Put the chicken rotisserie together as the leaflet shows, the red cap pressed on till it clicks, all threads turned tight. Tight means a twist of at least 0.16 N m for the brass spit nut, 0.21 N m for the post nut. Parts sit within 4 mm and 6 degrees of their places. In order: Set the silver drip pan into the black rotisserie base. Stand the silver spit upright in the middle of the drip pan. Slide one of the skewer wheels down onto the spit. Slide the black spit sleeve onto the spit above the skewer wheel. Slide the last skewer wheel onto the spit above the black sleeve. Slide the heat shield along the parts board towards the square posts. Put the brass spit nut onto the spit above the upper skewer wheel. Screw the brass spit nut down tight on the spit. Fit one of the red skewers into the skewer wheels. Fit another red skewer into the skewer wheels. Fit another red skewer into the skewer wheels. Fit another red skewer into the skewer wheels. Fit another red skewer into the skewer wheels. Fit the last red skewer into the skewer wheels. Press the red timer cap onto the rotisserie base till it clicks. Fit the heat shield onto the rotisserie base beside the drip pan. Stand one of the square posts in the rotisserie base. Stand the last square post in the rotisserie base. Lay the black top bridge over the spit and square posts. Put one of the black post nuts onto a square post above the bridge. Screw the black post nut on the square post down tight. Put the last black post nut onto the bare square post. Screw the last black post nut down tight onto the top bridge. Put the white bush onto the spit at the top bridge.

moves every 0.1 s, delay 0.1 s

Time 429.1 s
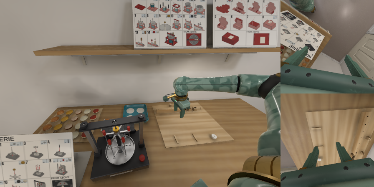C533 R562610358516599504476500597052e606535311 L318550265500600500409500459110e367522220 E475534

R551523500500516497500
R551523499500516498500
R551524498500516498500
R550524497500516497500
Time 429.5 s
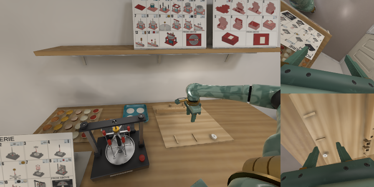C533 R585620358520598500501500600052e613541304 L318550265500600500409500459110e367522220 E475534

R549524495500516497500
R549524492500516498500
R549525490500516498500
R547525488500515497500
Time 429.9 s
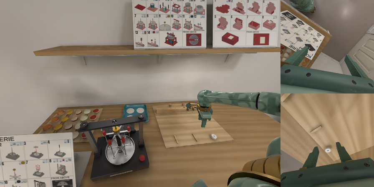C533 R606631355522597494525501597052e617545298 L318550265500600500409500459110e367522220 E475534

R542524486500512498500
R536521485500509499500
R527515487
R517510491
